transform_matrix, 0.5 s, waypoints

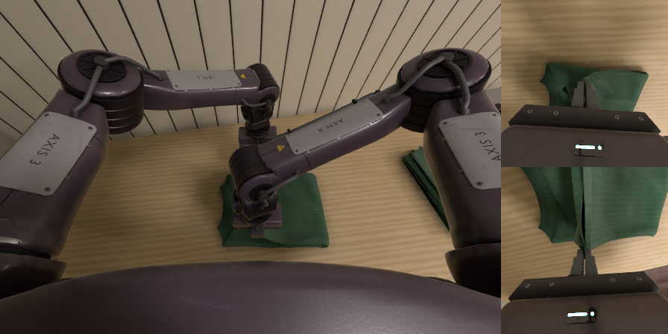R 288 -20 155, 0 -4 -100, 0 -100 4, 3. L 531 -27 154, -1 -4 -100, -1 -100 4, 3. Base. Head 0 58. Camera 126 0 736, 53 0 -85, 0 -100 0
right matrix: 1.000 -0.001 0.000 0.288 -0.001 -0.999 -0.037 -0.020 0.000 0.037 -0.999 0.155; gripper: 0.003
left matrix: 1.000 -0.006 -0.005 0.531 -0.006 -0.999 -0.040 -0.027 -0.005 0.040 -0.999 0.154; gripper: 0.003
base: 0.000 0.000 0.000
head: -0.003 1.012

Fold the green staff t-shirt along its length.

right matrix: 1.000 -0.001 -0.001 0.288 -0.001 -0.999 -0.054 -0.003 -0.001 0.054 -0.999 0.153; gripper: 0.002
left matrix: 1.000 -0.007 0.000 0.532 -0.007 -0.999 -0.053 -0.010 0.000 0.053 -0.999 0.152; gripper: 0.000
head: -0.005 1.011
